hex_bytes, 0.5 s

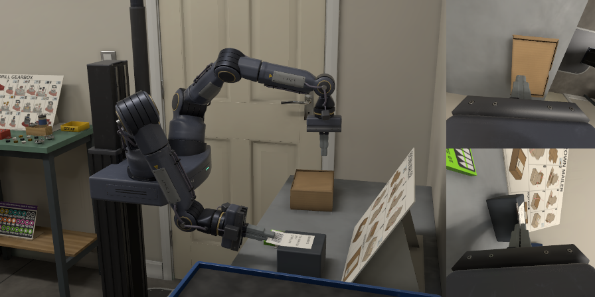R 106 603 1266, 95 17 -28, 16 -99 -5, 0. L 323 507 1701, 2 100 0, -98 2 22, 0. Base. Camera 684, -1 28 96, 100 3 0

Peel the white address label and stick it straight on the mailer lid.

843966778879801809FF1801800800800800800FF2800800800
